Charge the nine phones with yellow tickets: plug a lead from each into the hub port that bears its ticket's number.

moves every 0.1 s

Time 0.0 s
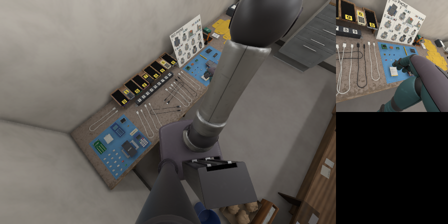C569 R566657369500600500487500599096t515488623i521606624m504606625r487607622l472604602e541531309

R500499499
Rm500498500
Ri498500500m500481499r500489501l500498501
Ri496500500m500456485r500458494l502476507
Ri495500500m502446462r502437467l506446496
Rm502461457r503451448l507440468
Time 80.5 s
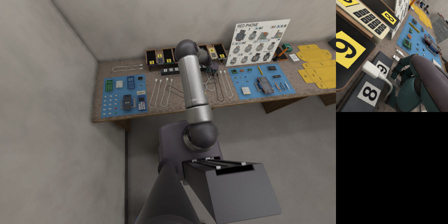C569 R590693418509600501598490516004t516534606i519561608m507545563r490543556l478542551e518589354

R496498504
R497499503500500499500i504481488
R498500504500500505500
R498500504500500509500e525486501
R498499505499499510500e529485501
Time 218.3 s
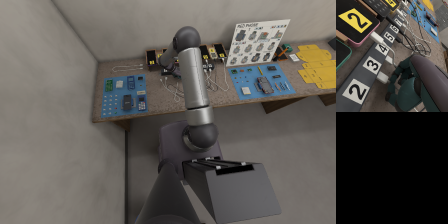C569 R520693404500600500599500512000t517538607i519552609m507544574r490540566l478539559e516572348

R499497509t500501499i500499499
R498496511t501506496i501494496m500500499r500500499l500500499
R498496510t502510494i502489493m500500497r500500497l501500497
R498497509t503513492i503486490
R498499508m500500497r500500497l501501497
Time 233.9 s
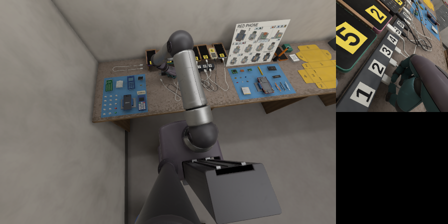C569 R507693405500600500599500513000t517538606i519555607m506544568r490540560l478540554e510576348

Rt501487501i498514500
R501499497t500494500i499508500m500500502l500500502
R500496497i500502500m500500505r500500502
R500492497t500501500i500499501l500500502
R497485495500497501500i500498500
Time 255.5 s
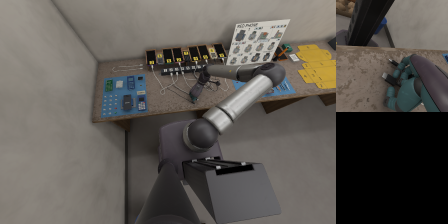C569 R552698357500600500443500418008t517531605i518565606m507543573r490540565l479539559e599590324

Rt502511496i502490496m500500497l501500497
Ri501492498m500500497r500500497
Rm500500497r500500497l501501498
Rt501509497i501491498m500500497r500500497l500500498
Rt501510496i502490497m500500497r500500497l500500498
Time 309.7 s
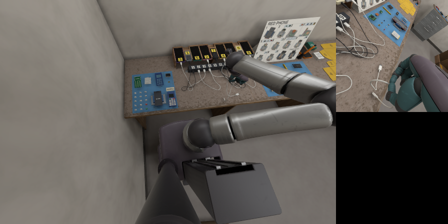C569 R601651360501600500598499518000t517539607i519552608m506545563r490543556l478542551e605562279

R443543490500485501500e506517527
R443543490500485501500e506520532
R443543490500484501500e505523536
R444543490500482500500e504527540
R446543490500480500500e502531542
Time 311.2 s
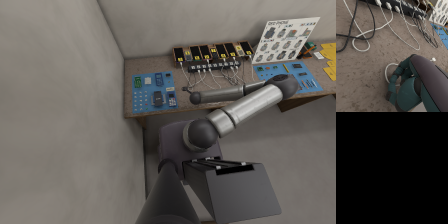C569 R556696352500600500568500573000t517539607i519552608m506545563r490543556l478542551e607593312

R500502499t500489499i498514500m500497509r500497507l500499505
Rt500488501i498513501m500498508r500498507l501498507
Rt500492500m500500506r500499505
hold
Rr500500502l500500501
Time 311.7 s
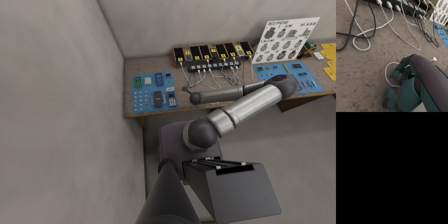C569 R556697352500600500568500573013t518527607i517567608m506543574r490540566l479539559e607593312

Rr500500501
R500498500
R500496500
R500488499
R499479499
R499471499e500475488
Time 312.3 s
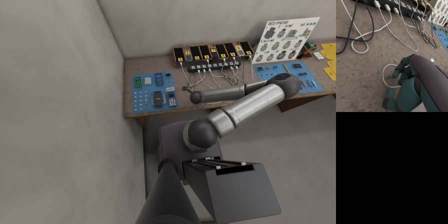C569 R556693352500600500568500573013t518527607i517567608m506543574r490540566l479539560e607590311

R499469499
R500476499
hold
hold
hold
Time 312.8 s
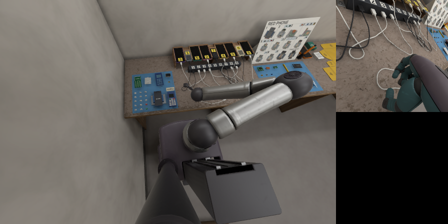C569 R556686352500600500568500573013t518527607i517567608m506543574r490540566l479539560e607583307

hold
hold
hold
hold
R501500500
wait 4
R505499500500506500500t500499500i500501500
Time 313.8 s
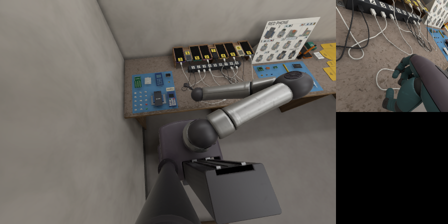C569 R556686352500600500568500573013t518527607i517567608m506543574r490540566l479539560e607583307

R511499501500514500500
R519499502500523500500e502508501
R524499503500531500500e503511502
R529499504500536500500e504512501
R531499505500539500500e503512502
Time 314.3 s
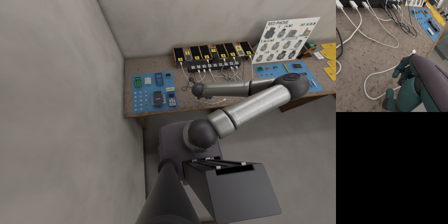C569 R565686354500600500590500543014t518526606i517568608m506543574r490540566l479539560e608585308

R533499505500541500500e503512501
R533499505500541500500e503512501
R533498505500541500500e503512500
R533498505500541499500e503512500
R533498505500542500500e503512499
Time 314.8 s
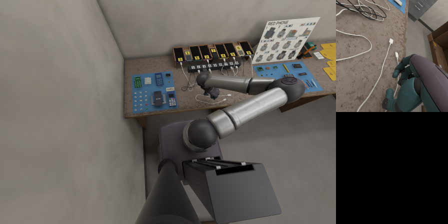C569 R577686356500600500600500493014t518526606i517568608m506543574r490540566l479539560e609590307

R534499504500542500500e503514499
R534498504500541500500e502511500
R533499504500541500500e499501503
R533499505500541500500e498499504
R533498505500541500500e498500504
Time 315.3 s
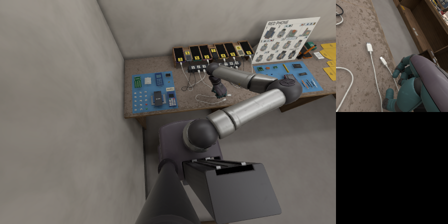C569 R593685358500600500575500434014t518526606i517568608m506543574r490540566l479539560e609593307

R533498505500541500500e496498507
R533498505500541500500e497499506
R534498505500541499500e498504506
R534499505500540500500e499506505
R533504504500535500500e498506506
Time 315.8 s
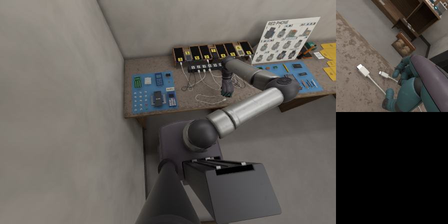C569 R605685360500600500532500405014t518526606i517568608m506543574r490540566l479539560e609594309

R532508504500528500500e498510508
R526513504500518500500e498512507
R520513503e499513506
R512510501
hold
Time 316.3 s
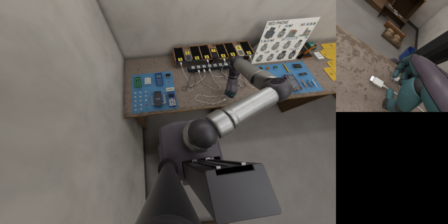C569 R615689362499600500507500400014t518526606i517568608m506543574r490540566l479539560e608598312

hold
hold
hold
R504505499
R508511499501499499500
R509516500
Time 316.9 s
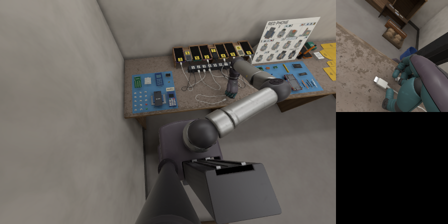C569 R617692362500600500507500400014t518526606i517568608m506543574r490540566l479539560e608599312

R506516500
R503514499500499500500
R501510499
R500508499
R499508499
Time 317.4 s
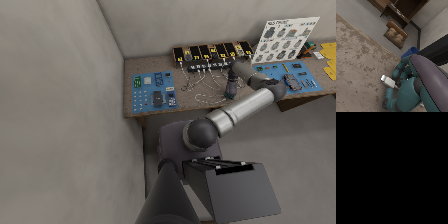C569 R619698362500600500509500400014t518526606i517568608m506543574r490540566l479539560e608603313

hold
hold
Rt499500500
Rt500505500i500496501
hold
Ri500496501
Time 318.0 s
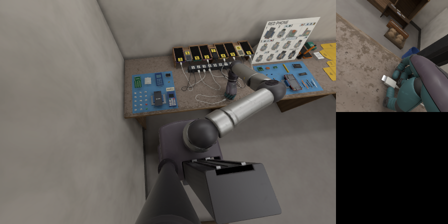C569 R619698362500600500508500400009t517530606i518565607m506543574r490540566l479539560e608603314

Ri500496501
Ri500496501
Rt500502500i500496501
Rt500503500i500496501
Rt500503500
Rt500501499i500498499
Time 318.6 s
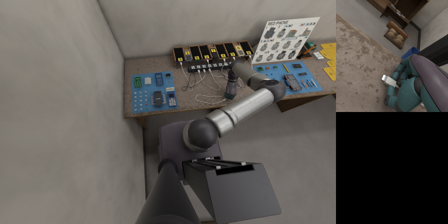C569 R619698362500600500508500400004t517533606i518561607m506543574r490540566l479539560e608603314

Rt501505497i501494497m500500498r500500498l500501498
Rt501510495i502490495m500500497r500500497l501500497
Rt501510495m500500497r500500497l501501497
Rt501511495i502489495m500500497r500500497l501501497
Rm500500497r500500497
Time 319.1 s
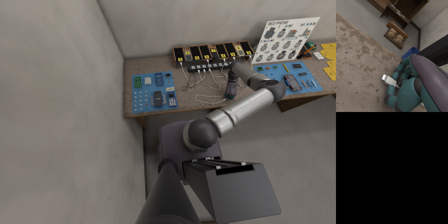C569 R619698362500600500508500400004t518533606i518561606m506543570r490540562l479540556e608603314

Rm500500497r500500497l500500498
Rm500500497r500500497l500500498
hold
Rm500500497r500501497l500501498
hold
R499499500
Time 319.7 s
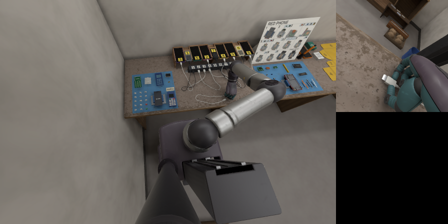C569 R619698362500600500508500400004t518534606i518561606m506544565r490541557l479541552e608603314

R499494500m500501498r499501499l500501499
R500485502500497500500
R500474505500491500500
R500466512500482500500r500502499
R499463519500472500500
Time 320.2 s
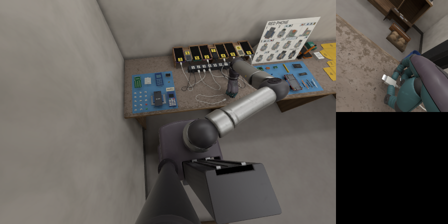C569 R619692364500600500517500401004t518533606i518560607m506545563r490542556l478542551e607599314

R497466525500465500500
R494471529500462500500
R489477532500460500500
R484484534500460499500e489485510
R480489536500460499500
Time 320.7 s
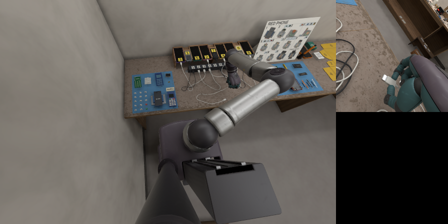C569 R616681376500600500564500423004t518533606i518560607m506545563r490543556l478542551e603589317

R478492536500460500500
R477494538501460500500
R476495538501460500500
R475499540501460500500
R475503542500460500500
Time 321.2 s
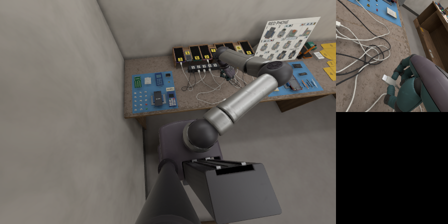C569 R608679391500600500595500469004t518533606i518560607m506545563r490543556l478542551e599585322

R476511544500462500500
R479522545500467499500e491519518
R485530541501475500500
R492534535502486500500
R499529528503494500500
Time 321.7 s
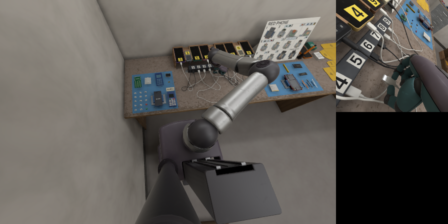C569 R600687409500600499599500511004t518533606i518560607m506545563r490543556l478542551e595592329

R502520521504498500500
R503510515
R502504508503500500500
R501501503
hold
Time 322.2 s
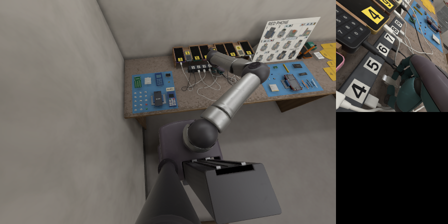C569 R601693415500600503599500513004t518533606i518560607m506545563r490543556l478542551e593598332

hold
hold
R499499503499499499500
R498500507497498498500
R497500508497498498500
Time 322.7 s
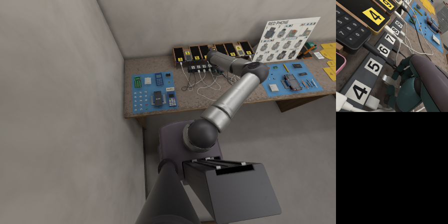C569 R601693416500600502599499513004t518533606i518560607m506545563r490543556l478542551e592598333

R498500506
R498499504
R499499502500500499500
R499499502
R499499503
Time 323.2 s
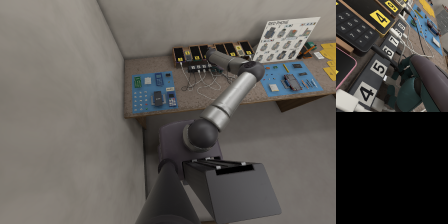C569 R601693418502600501599498514004t518533606i518560607m506545563r490543556l478542551e590599335

R498499504501500498500
R496499506501500497500t501512494i502488494
R495499507
R495500509500499498500
R495500507
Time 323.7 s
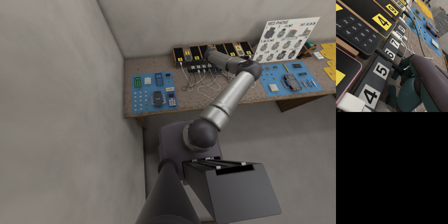C569 R601693420505600501599495514004t515534606i518561608m506545563r490543556l478542551e588600337

hold
hold
hold
R494500504500500501500t504514493i503484491
R493499505500500503500t506521487i505478485
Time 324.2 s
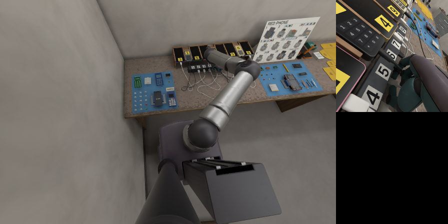C569 R600693421504600501599495514002t514535605i521561608m506545563r490543556l478542551e587600338

R492499507t506522486i504476484
R492498507t506522486i502477484
hold
R493498505
Rt507522485i505476484
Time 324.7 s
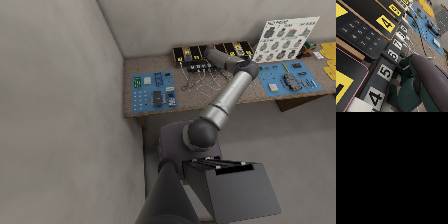C569 R600693422502600501599498513001t514536605i518561608m506545563r490543556l478542551e587601338

hold
hold
hold
hold
hold
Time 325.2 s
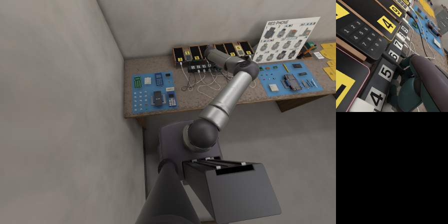C569 R600693423502600501599498513001t514536606i518561608m506545563r490543556l478542551e586601338

hold
R497499501500499500500
R499499499500500500500t505517490i504481488m500500502r500499502l501499501
R500499499t504504498i502492495m500500506r500498506l501498505
R501499499t503495501i500502499m500501508r500498505l500499505
Rt503492502i499504500m500500506r500499507l500499503
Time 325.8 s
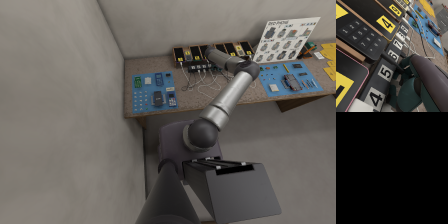C569 R600693422502600501599498513003t515535606i518561608m506545569r490541561l479540555e587601338

R499499499t503492502i499505500m500499505r500499505l500500502
R499500493500500500500t503493501i499504500m500500502r500499503
R499501487t503493500m500500502r500500502l500500502
R500501482499501501500t503493501r500500501
R500502480
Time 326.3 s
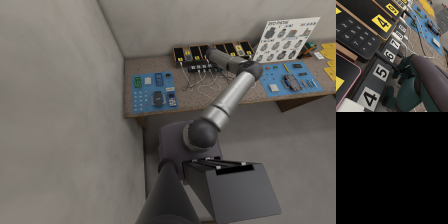C569 R601692419501600501599499513011t519529606i517566607m507544574r490540566l478540558e589599336

R499502484499500501500t499495501l501500501
R499502490i500500501
Rt499501500i500499501l500499501
Rt499504500i501495500l500499501
Rt499505500i501495500
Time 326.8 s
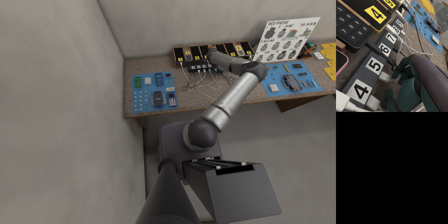C569 R601693416500600500599500513013t518526607i518565608m507544574r490540566l478539560e591598334

Rt499505500i500495500
Ri500495500
Rt500503500i501495500
Rt500503500i501494500
Rt500503500i501495500
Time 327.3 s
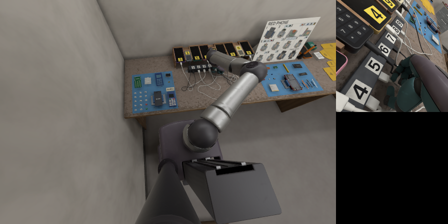C569 R601693416500600500599500513004t518532607i519557608m507544574r490540566l479539560e591598334

Rt500504499i500494499
Ri500495499
Rt500503500i501495499
Rt500503500i501495498
R498498502t500504500
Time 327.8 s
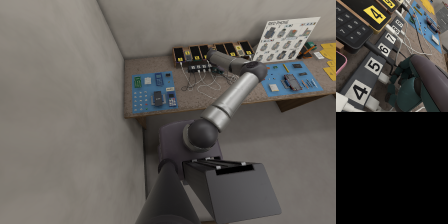C569 R601693416500600500599500513000t518537607i519551609m507544574r490540566l479539560e591598334

R497498504t500505500i500499499
R496497507t500505500
R495496508t501504497i501494496r500500499l500500499
R495496509t502509494i502489493m500500497r500500497l501500497
R495496509t503513491i503485490
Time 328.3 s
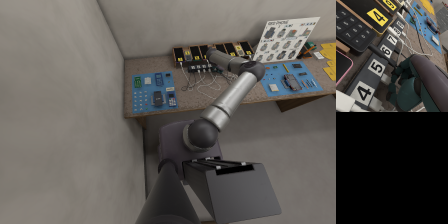C569 R601692417500600500599500512000t517539607i519551609m507544573r490540565l479539558e590599335

R495498509m500500497r500500497l501501497
Rm500500497r500500497l501500497
R495499508m500500497r500500497l500500498
Rm500500497r500500497l500500498
Rm500500497r500500497l500500498
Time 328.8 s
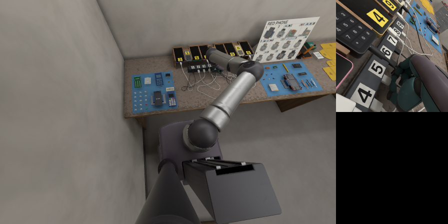C568 R601693418500600500599500512000t516541606i519550608m507544568r490540560l479539554e589599336

R494498507m500500497l500501498
Rm500500497r500501498l500501498
Rm500500497
R493497508m500501498l500501499
R493496509r499501499
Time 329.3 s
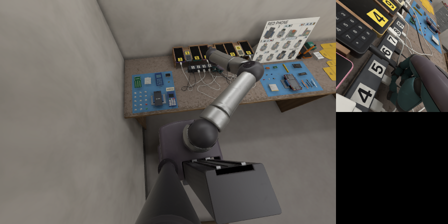C568 R601693418500600500599500512000t516541606i519550608m507545563r491541557l478541552e589599336

R492496511l500501499
R491496512r500501499
R491497513r500502499
R491498513i503487490
hold
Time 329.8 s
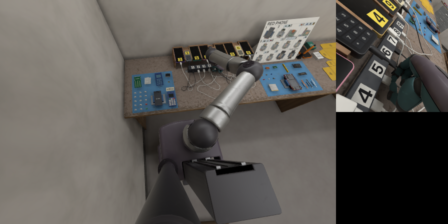C568 R600693419500600500599500511000t516542606i519550608m507545563r490543556l478542551e588600337

hold
hold
R496499504500499500500t503509494i502489491m500500501l500500501
R499499496500500500500t503500498i501500496m500500503r500498503l501499503e506499494
R500499495t502490501i499511499m500497507r500499505l501498507
R499498496t501486501i498515500m499500507r500498506l500498504
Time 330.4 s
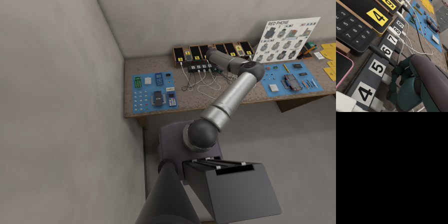C569 R601693417500600500599500511000t517540605i519554607m507544567r490541559l479540554e590599335

Rt500486502i497514500m499500506
R502496497i498511501m500500505r500500502l500500502
R502492497500501500500i498508501r500500502
R501487496500503500500t500501500i499502500r500500502
R500477494500507500500i500498500r500500502l501500502
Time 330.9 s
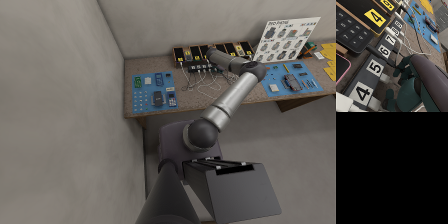C569 R601691416500600500599500510016t517526607i517570608m506543574r490540564l478540558e591598334

R501470488500513500500i500496500r500500502
R502473476500522500500
R504481465500530500500i500498500
R504490456500536500500
R505495453500538500500
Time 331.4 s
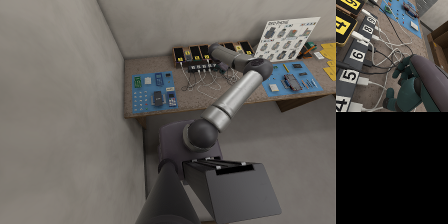C569 R602682407500600500598500479012t517528606i517566608m506543574r490540566l479539560e592592332

R505498451500539500500
R505499450499540500500
R505500450499540501500e515505485
R505500450499540501500e517505482
R505500450499540500500e518504479
